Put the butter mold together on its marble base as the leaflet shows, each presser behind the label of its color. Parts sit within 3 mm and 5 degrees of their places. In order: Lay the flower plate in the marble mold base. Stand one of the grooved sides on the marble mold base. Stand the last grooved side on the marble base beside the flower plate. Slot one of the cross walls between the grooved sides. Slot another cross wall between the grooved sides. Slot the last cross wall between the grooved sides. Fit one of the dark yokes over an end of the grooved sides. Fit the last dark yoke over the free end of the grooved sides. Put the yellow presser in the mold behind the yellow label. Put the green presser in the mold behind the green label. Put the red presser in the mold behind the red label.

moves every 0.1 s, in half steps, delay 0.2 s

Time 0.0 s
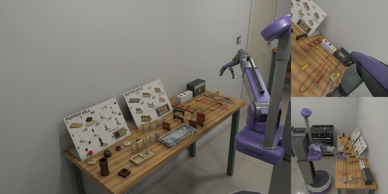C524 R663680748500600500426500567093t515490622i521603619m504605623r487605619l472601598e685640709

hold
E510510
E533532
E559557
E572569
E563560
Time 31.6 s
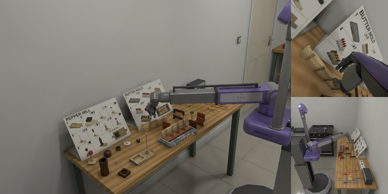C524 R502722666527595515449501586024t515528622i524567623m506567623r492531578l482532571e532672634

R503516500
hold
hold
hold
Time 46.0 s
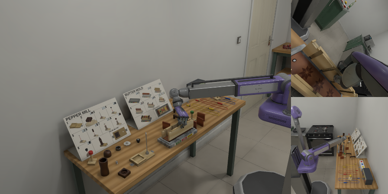C524 R552724627476595481567502426007t515537623i521559622m504559623r492531578l482532571e568673655

R503508500
R503508500
R503506500
R503506500
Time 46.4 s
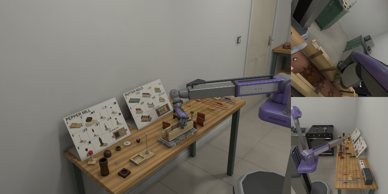C524 R552726627476595480568502426007t515537623i521559622m504559623r492531578l482532571e568674655

R503506500
R503508500
R503508500
R503504500
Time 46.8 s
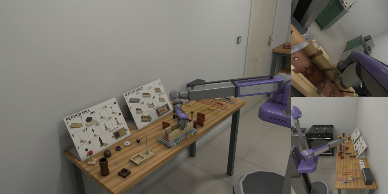C524 R552728627476595480568502426007t515537623i521559622m504559623r492531578l482532571e568677655

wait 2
R503498500t499502499i500499500m500499500
R503500500t500501500m500499500
Rt500501500i500501500m500501500
R501498502t501500500
Rt500500499i500501500
R503494500t500499499i500501500m500501499
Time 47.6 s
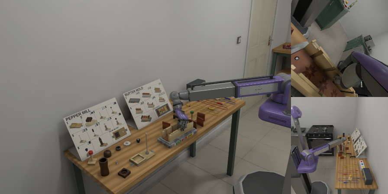C524 R552729627476595480568502426010t515535623i521560622m504560623r492531578l482532571e568678655

R503480500t500497500i499503500m500503500
R503464500t500492499i500507500m500507500
R506452505500504500500i502507500m501506500
R512448513502510499500t500496499i503504500m502503500
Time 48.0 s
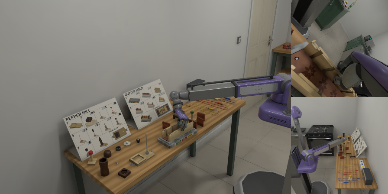C524 R552727627476595480568502426013t515534623i520562623m504562623r492531578l482532571e568676656

R528454532502522496500t500499500i502500500
R542466551503534493500i501499500
R554478569504546492500
R564490579505552489500
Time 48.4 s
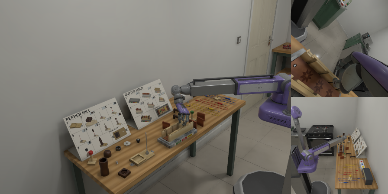C524 R555718631476596483561502421025t515528622i523568623m506567623r492531578l482532571e573668659

R568496584503556488500
R566500586503558488500
R566500586502558486500
R566500586501556487500
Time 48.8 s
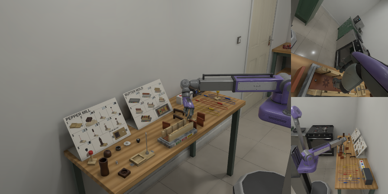C524 R567715648479598495527501404024t515528622i523567623m506567623r492531578l482532571e592665673

R566500586499556488500i501500500
R566500586498556487500
R566500588496556488500
R563504585496554488500
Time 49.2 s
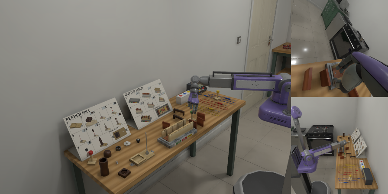C524 R584716669489599502478500402024t515528622i524567623m506567623r492531578l482532571e618665691

R555514574496548491500
R545526559497538492500
R531538540499524496500
R517544520500512497500
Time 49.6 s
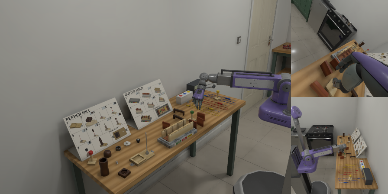C524 R595717685497600501446499416024t515528622i524567623m506567623r492531578l482532571e632667700

R507542507
R502532503
R501516502
R503504500
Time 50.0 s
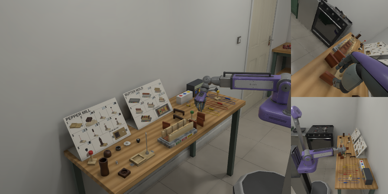C524 R599728690500600500436500423024t515528622i524567623m506567623r492531578l482532571e637676703

hold
hold
hold
R503512500
R503526500
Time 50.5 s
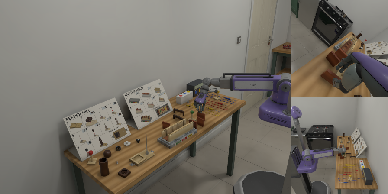C524 R599729690500600500436500423024t515528622i524567623m506567623r492531578l482532571e637676703

R503528500
R503522500
R503514500498502501500
hold
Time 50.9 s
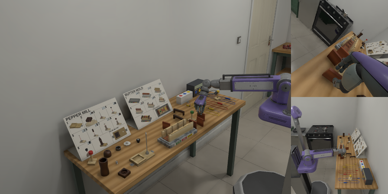C524 R600734690500600500436500423024t515528622i524567623m506567623r492531578l482532571e637680703

hold
hold
Rt501512500i497494499m498493500
hold
Ri498494499m499493500
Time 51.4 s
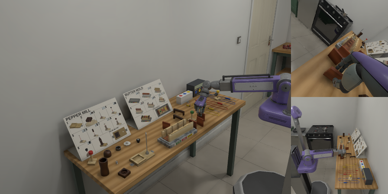C524 R600736690500600500435500424024t515528622i524567623m506567623r492531578l482532571e637682703

Ri499494499m500496500
Rt500504500i500494499m500495500
Rt500506499i500494499m500494499
Rt500509497i500494499m500493498
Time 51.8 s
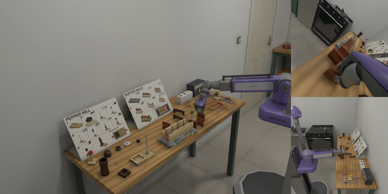C524 R600736690500600500435500424008t516537623i521560622m504560623r492531578l482532571e637682703

Rt500512495i500494498
Rt500514494m501494496
Rt500515494i499494499m501495497
hold
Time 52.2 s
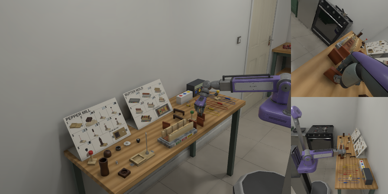C524 R600735690500600500435500424006t516537623i521558622m504557624r492531578l482532571e637682703

hold
R501482502
R501464502
R502444499
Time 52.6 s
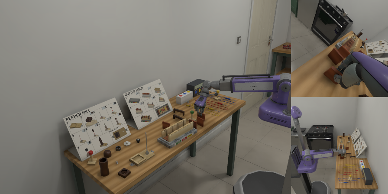C524 R600736690500600500435500424005t516538623i521559622m504558623r492531578l482532571e637682703

R500426497
R493410490
R483406480500502500500
R470412465500504500500
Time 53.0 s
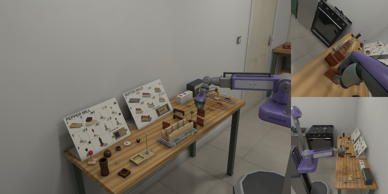C524 R599724690500600500435500424005t516538623i521559622m504558623r492531578l482532571e637672703

R458426451500504500500
R446446438500506500500
R438462431500508500500
R435480426498508501500
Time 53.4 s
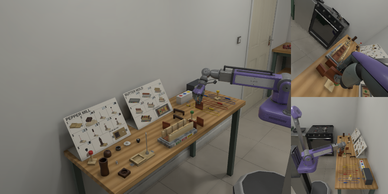C524 R591704681500600501433501426005t516538623i521559622m504558623r492531578l482532571e629655694

R433492423500508503500
R431502421500508503500
R433506423498508501500
R433508423498508501500
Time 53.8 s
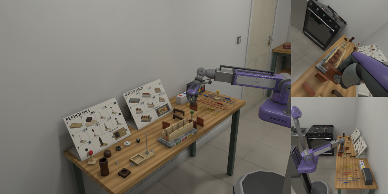C524 R578700666500600501429501429005t516538623i521559622m504558623r492531578l482532571e619653683

R433508423500508503500
R437510429500506503500
R446514438500506500500
R460520455500506500500
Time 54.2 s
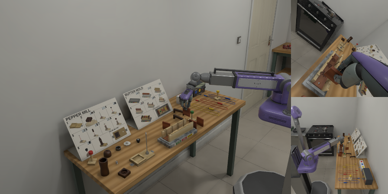C524 R563702649500600501425501434005t516538623i521559622m504558623r492531578l482532571e606654668

R473526470
R490528485
R498528497
R501516502
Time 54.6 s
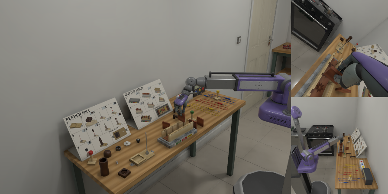C524 R553707639501600501423501436005t516538623i521559622m504558623r492531578l482532571e597657658

hold
hold
hold
hold
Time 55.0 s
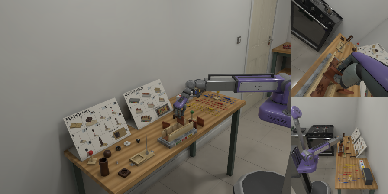C524 R552711638500600501423501436005t516538623i521559622m504558623r492531578l482532571e596661658

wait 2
R503498500498498501500
R503500500496496501500
R502502503496494501500
R502506503497494500500
R501508502497496500500
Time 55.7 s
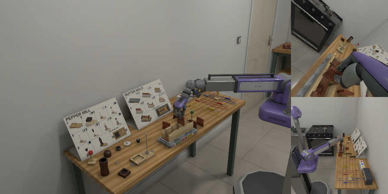C524 R552711638500600499424500435005t516538623i521559622m504558623r492531578l482532571e596661659

R501508502
R503508500
R503508500
R503506500
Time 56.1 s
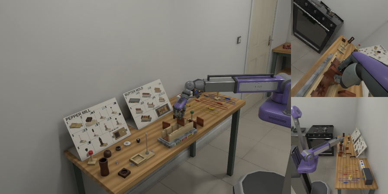C524 R552713638501600498426499433005t516538623i521559622m504558623r492531578l482532571e596664660

hold
hold
hold
R500512500
R500526500
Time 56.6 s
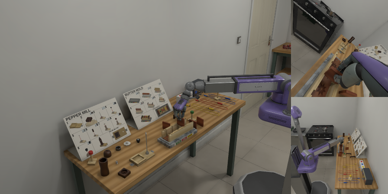C524 R552715638500600498426499433005t516538623i521558622m504558623r492531578l482532571e596665660

R503536500
R503536500
R503534500
R503528500
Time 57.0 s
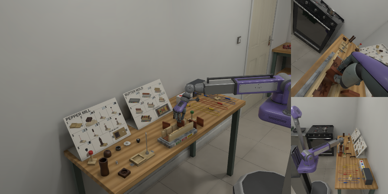C524 R552720638501600498426499433005t516538623i521558622m504558623r492531578l482532571e595669660

R503514500
hold
hold
Rt499502500i500499500m500499500
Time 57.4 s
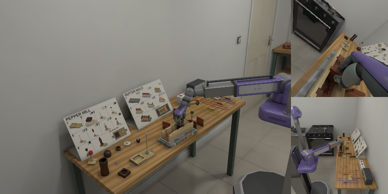C524 R552726638500600497426499433005t515538623i521558622m504558623r492531578l482532571e595675660

R501500502t500501500m500499500
Rt500500499i500501500m500500499
R503498500t500500499m500500499
R503496500i500501500m500501499
R503494500t500499500i500501500m500501500
R501480502t500497500i500503500m500503500
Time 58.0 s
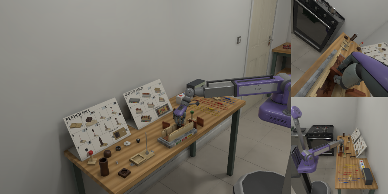C524 R552726638500600498426499433009t515536623i521560622m504559623r492531578l482532571e595675660

R502464503t500492499i500507500m500506500
R506454505i501509500m501506500
R514452510500498500500t500495500i502505500
R530464525m502502500
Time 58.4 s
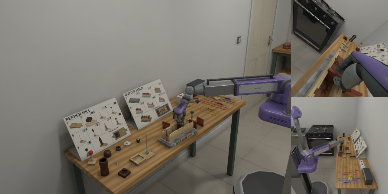C524 R552721638500600498426499433018t515531622i521565623m504564623r492531578l482532571e596672660

R547478542i502499500m501501500
R566498558503500500500
R576512569503498500500
R576522569i500499500
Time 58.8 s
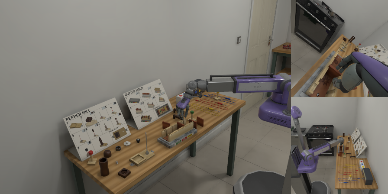C524 R560715645500600498426499432025t515528622i523568623m506567623r492531578l482532571e601665665

R570528563502498499500
R555536549
R535540532503500500500
R518538514
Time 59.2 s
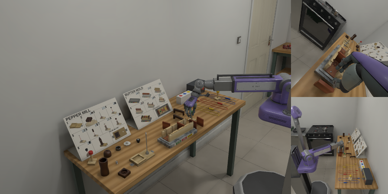C524 R575721659500600499427499431024t515528622i524567623m506567623r492531578l482532571e617669676

R506532505
R501518502
hold
R503498500
